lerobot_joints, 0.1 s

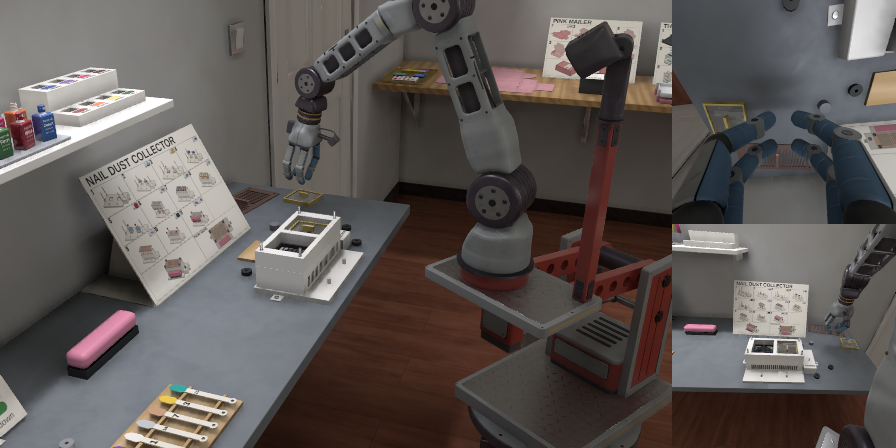R joints 68 17 111 2 41 -97, 525 -490 904, 10 -17 -98, 88 47 1, 16, tips 18 -16 146, 18 16 146, -18 16 146, -18 -16 147. Torso joints 276. Base. Camera 1489 954 1530, -55 -73 -40, -80 60 0
{"j1.pos": 67.7, "j2.pos": 17.1, "j3.pos": 110.7, "j4.pos": 2.4, "j5.pos": 41.3, "j6.pos": -97.5, "grip.pos": 13, "thumb_x.pos": 18.3, "thumb_y.pos": -16.1, "thumb_z.pos": 146.4, "index_x.pos": 18.4, "index_y.pos": 16.1, "index_z.pos": 146.5, "middle_x.pos": -18.4, "middle_y.pos": 16.0, "middle_z.pos": 146.5, "ring_x.pos": -18.4, "ring_y.pos": -15.9, "ring_z.pos": 146.8, "t1.pos": 275.6, "forward.pos": 0.0, "left.pos": 0.0, "turn_left.pos": 0.0}

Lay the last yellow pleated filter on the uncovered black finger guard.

{"j1.pos": 73.0, "j2.pos": 22.5, "j3.pos": 106.1, "j4.pos": 3.4, "j5.pos": 39.8, "j6.pos": -102.0, "grip.pos": 13, "thumb_x.pos": 18.3, "thumb_y.pos": -15.6, "thumb_z.pos": 146.8, "index_x.pos": 18.4, "index_y.pos": 15.8, "index_z.pos": 146.8, "middle_x.pos": -18.4, "middle_y.pos": 16.3, "middle_z.pos": 146.8, "ring_x.pos": -18.4, "ring_y.pos": -16.3, "ring_z.pos": 146.9, "t1.pos": 275.6, "forward.pos": 0.0, "left.pos": 0.0, "turn_left.pos": 0.0}
